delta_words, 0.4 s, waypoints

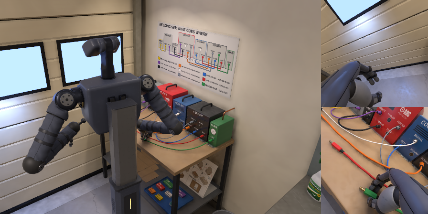R -93 1103 1686, -10 99 7, 51 -1 86, 16, tips 15 31 124, 24 61 126, 6 63 125, -10 41 66, -22 39 60. L -557 952 1375, 0 98 19, 88 9 -46, 23, tips 15 -28 124, 23 -66 125, 6 -66 125, -10 -40 66, -21 -39 59. Base. Camera 1938, 1 44 90, 100 -3 0

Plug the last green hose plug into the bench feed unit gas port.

R down 3 near 2 tipaway 0 close 16t500500500i500498500m500494500r500500499l500500500 L right 0 open 1t500500500i500500500m500500500r500500500l500500499 B500500500
